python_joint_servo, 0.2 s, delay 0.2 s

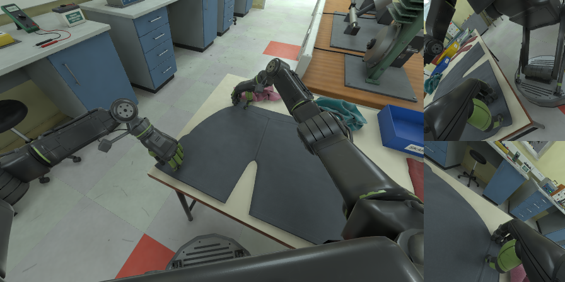R joints 66 20 -35 36 69 -69 -51, 676 -225 17, 1 2 -100, 66 75 2, 33, tips 15 23 124, 21 71 125, 4 71 125, -12 69 122, -28 72 109. L joints 65 39 -74 95 107 -79 -74, 400 100 16, -1 -2 -100, 55 83 -2, 34, tips 15 -23 124, 21 -72 125, 5 -72 125, -12 -70 122, -28 -72 109. Torso joints 335. Base. Head -8 52. Camera 96 -10 517, 61 -9 -79, -14 -99 0
right.servo_j([1.149, 0.346, -0.612, 0.622, 1.197, -1.202, -0.884])
right.gripper.move(0.033)
right.move_thumb(0.015, 0.023, 0.124)
right.move_index(0.021, 0.071, 0.125)
right.move_middle(0.004, 0.071, 0.125)
right.move_ring(-0.012, 0.069, 0.122)
right.move_little(-0.028, 0.072, 0.109)
left.servo_j([1.134, 0.679, -1.285, 1.652, 1.869, -1.384, -1.291])
left.gripper.move(0.034)
left.move_thumb(0.015, -0.023, 0.124)
left.move_index(0.021, -0.072, 0.125)
left.move_middle(0.005, -0.072, 0.125)
left.move_ring(-0.012, -0.070, 0.122)
left.move_little(-0.028, -0.072, 0.109)
torso.move(0.335)
base.move(0.000, 0.000, 0.000)
head.move(-0.138, 0.906)

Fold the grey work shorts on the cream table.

right.servo_j([1.147, 0.344, -0.611, 0.610, 1.197, -1.199, -0.893])
right.gripper.move(0.000)
right.move_thumb(0.019, 0.061, 0.110)
right.move_index(0.020, 0.050, 0.120)
right.move_middle(0.004, 0.060, 0.122)
right.move_ring(-0.012, 0.064, 0.122)
right.move_little(-0.028, 0.066, 0.109)
left.servo_j([1.129, 0.680, -1.288, 1.648, 1.867, -1.382, -1.296])
left.gripper.move(0.000)
left.move_thumb(0.020, -0.063, 0.110)
left.move_index(0.021, -0.050, 0.119)
left.move_middle(0.004, -0.060, 0.122)
left.move_ring(-0.012, -0.066, 0.122)
left.move_little(-0.028, -0.067, 0.109)
